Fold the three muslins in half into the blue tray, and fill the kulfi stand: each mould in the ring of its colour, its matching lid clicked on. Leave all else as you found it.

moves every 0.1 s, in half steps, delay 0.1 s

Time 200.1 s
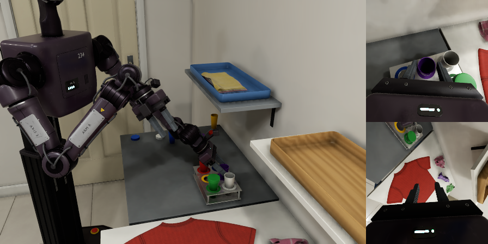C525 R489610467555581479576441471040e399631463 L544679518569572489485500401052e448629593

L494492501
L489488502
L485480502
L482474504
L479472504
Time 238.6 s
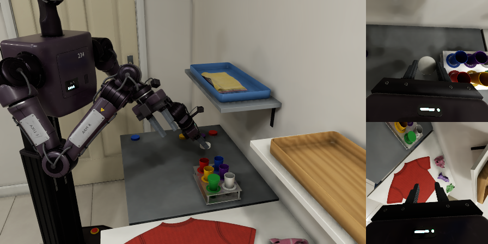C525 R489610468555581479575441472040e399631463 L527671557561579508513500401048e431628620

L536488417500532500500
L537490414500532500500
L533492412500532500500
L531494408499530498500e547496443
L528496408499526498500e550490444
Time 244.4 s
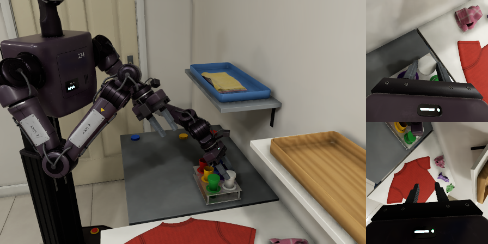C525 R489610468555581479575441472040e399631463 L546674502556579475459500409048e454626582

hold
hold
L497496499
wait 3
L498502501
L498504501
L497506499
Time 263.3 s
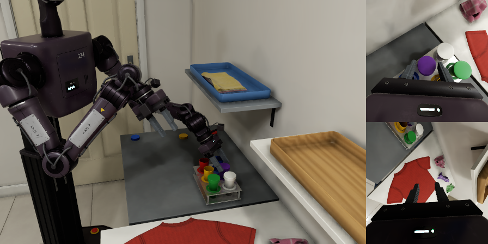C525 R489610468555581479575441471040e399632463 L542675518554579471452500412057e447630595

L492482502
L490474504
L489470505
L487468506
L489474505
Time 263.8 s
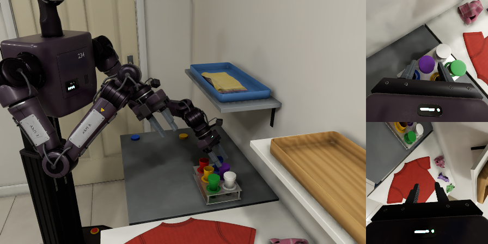C525 R489610468555581479575441471040e399632463 L540670520554579471452500412057e446630596

L490480504
L494488501
hold
hold
L497498499
hold
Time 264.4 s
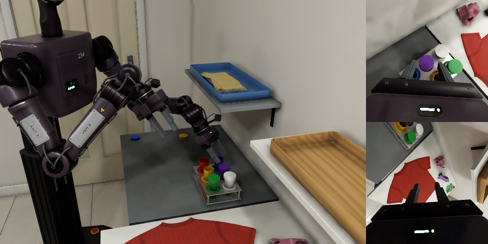C525 R489610468555581479576441471040e399632463 L539666520554579471452500412057e445631596

L494496509
L487492524500496500500
L480488545500490500500
L473490563500486500500
L470492577500484500500
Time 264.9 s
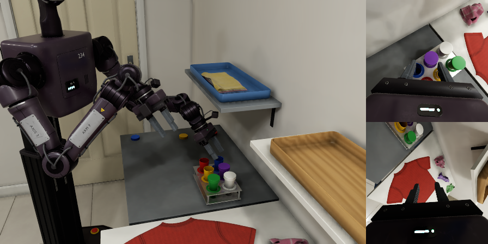C525 R489610467555581479575441471040e399632463 L536665527555579473457500410057e441632599

L466498586501482502500
L465500589501480502503e455500546
L468502590501480502500
L469504592501478502504
L468506593501478502500
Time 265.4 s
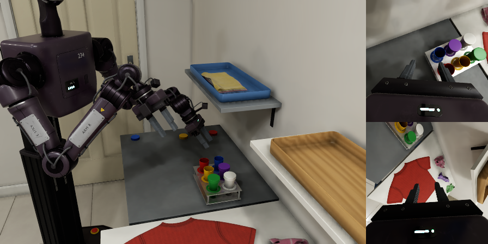C525 R489610468555581479576441471040e399631463 L528665551558580484473500404061e428633611

L466506591501478502500
L466506591501478502500
L466506591501478502500
L465508589501476502500
L465510589501476502500
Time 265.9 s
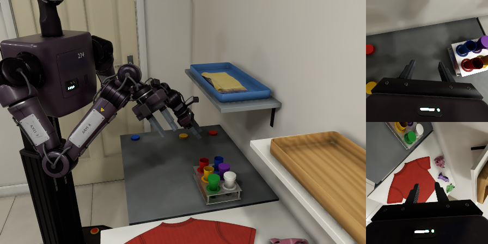C525 R489610468555581479576441472040e399631463 L519667577559581496494500400061e412631621

L465514589501476502500e451480528
L464518587501478502500e451476528
L463522586500478500500e452476525
L462528584498476501500e453478519
L462530584499476503500
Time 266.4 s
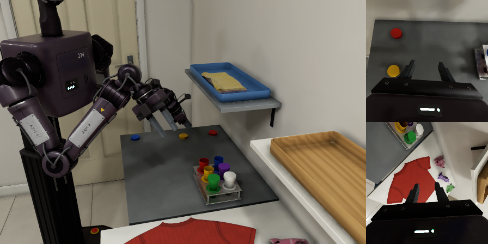C525 R489610468555581479576441472040e399631463 L510672601557581509516500401061e397625628

L461532582501476502500
L463536581501476502500
L465534573501478502500
L469530561501482502500
L477522547500486500500
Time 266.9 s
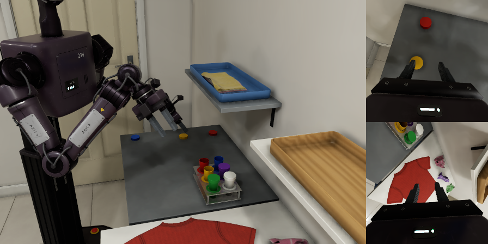C525 R489610468555581479575441472040e399631463 L500682623552583521537500407061e386620630

L484514531500490500500
L489508516
L494502506500498500500
hold
hold
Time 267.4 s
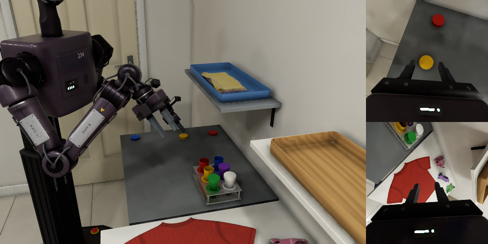C525 R489610468555581479576441471040e399631463 L498685629551583524543500410061e383619630

hold
hold
L498496497
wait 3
L500506500
L503514501
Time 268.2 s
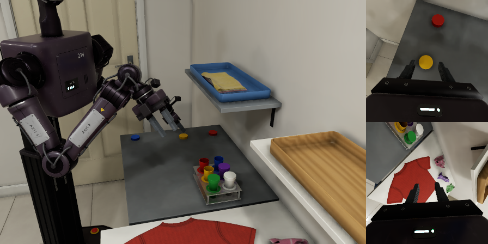C525 R489610468555581479575441472040e399631463 L498685629551583524543500410061e383619630

L505520501e517500508
L505524504
L505524504
L504524502
L505522501
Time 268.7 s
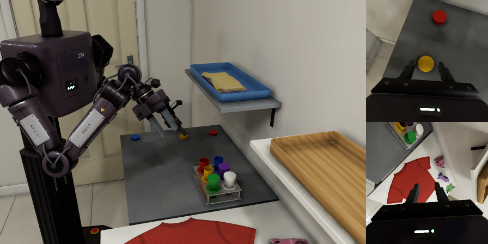C525 R490610468555581479576441472040e400632463 L500691630551583524543500410061e386620631

L505522501
L504518502
L503512501
L500506500
hold
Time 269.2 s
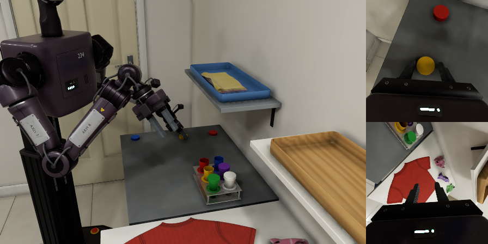C525 R490610468555581479576441472040e400632463 L501697630551583524543500410061e389621631

hold
L497496499500500500494
hold
hold
hold
hold
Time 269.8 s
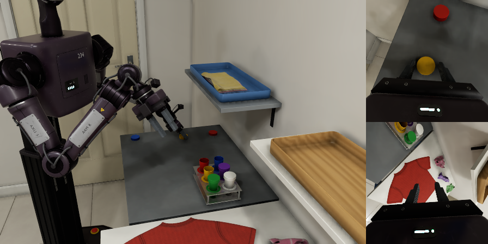C525 R489610468555581479575441472040e399632463 L501697631551583524543500410061e389621631

L497498499500500500494
hold
L499498498500500500494
hold
hold
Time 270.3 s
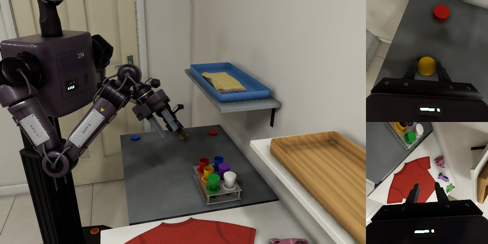C525 R489610468555581479575441472040e399632463 L501697631550583524543500410048e389621630

hold
hold
L501482497
L505464490
L510452470500504500500
L515448451500510500500
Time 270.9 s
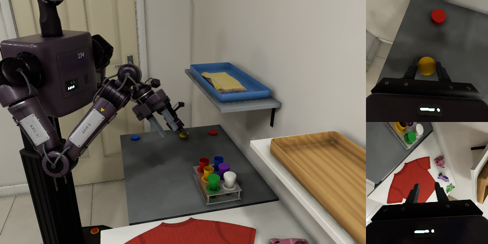C525 R489610468555581479575441472040e399632463 L502692629551583524542500409048e389621630

L519450432500518500500e519504500
L521456419500524500500
L519464413500528500500
L518470411500530500500
L517474410500532500500
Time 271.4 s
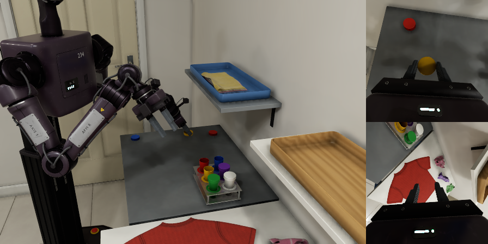C525 R489610468555581479576441472040e399631463 L508680609554583513523500403048e394623629

L518476407499532498500
L517476405499530498500
L514478405500528500500e547518485
L514480407500528500500
L514480407500528500500
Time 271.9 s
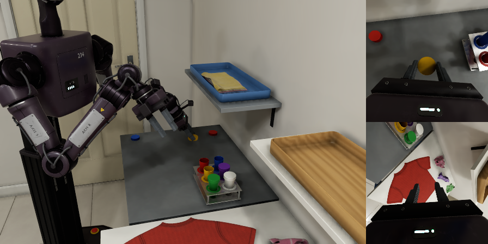C525 R489610468555581479575441472040e399631463 L513675583556583497495500400048e404627626

L511480407500528500500
L510482405500528500500
L510484405498526501500
L508486406498526501500
L508488406500524500500
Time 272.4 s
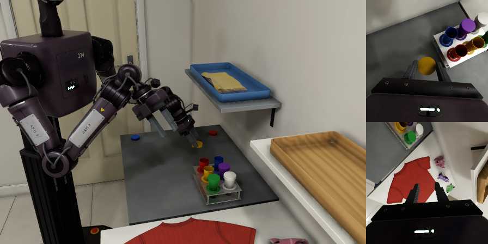C525 R489610468555581479575441472040e399631463 L517670558553583483469500405048e416633617

L510490405499522498500
L513494406499518498500
L516498408500516500500
L519500409500514500500
L521502412499512498500
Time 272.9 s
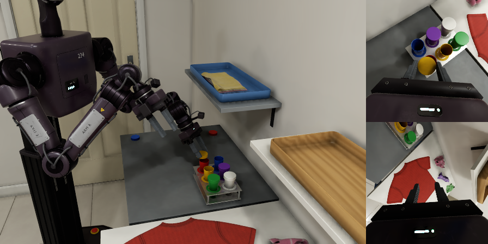C525 R489610468555581479575441472040e399631463 L522669532549583474452500412048e429635605

L518502426499510498500
L515502440500508500500
L510502459
L506502475
L503500489
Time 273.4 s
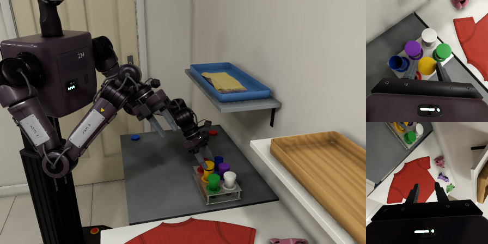C525 R489610467555581479575441471040e399631463 L526671515547583470446500416048e440634594

hold
hold
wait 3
L497500502
hold
hold
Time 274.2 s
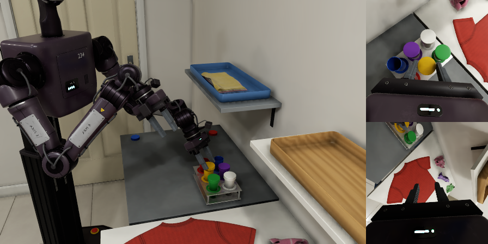C525 R489610467555581479575441471040e399631463 L527671514547583470447500416048e440634594

hold
L498500501
L498502501
L498506501500502500500
L498508501
L498508501
L497506499
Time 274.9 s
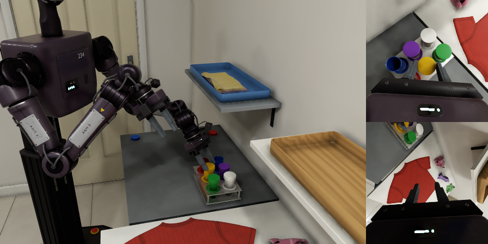C525 R489610468555581479575441471040e399631463 L527672514547583470446500416048e441633594

L497506499
L497506499
L497506499
L497504499
hold
